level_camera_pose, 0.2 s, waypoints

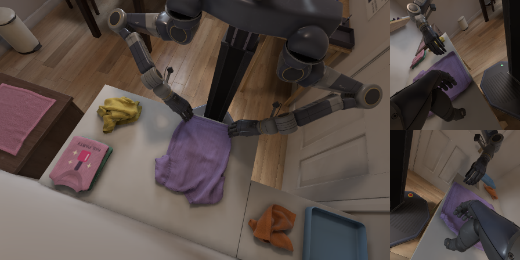R -11 776 443, 2 100 -1, 93 -3 -37, 63, tips 15 9 124, 21 87 125, 5 87 125, -13 85 122, -27 87 109. L 272 776 345, -3 100 1, 96 3 -28, 62, tips 15 -9 125, 21 -85 125, 4 -85 125, -13 -85 122, -27 -87 109. Base. Camera 1615, 7 91 41, 100 -7 0
R497694361502600499593497463063t500500500i500500500m500500500r500500500l500500500 L568694336497600501596503472062t500500500i500500500m500500500r500500500l500500500 B500500500

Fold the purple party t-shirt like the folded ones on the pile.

R492689356504600498592495460058t500504500i500497501m500498500l500499500 L568689328495600501597505474056t500496499i500501500m500501500r500501500l500501500
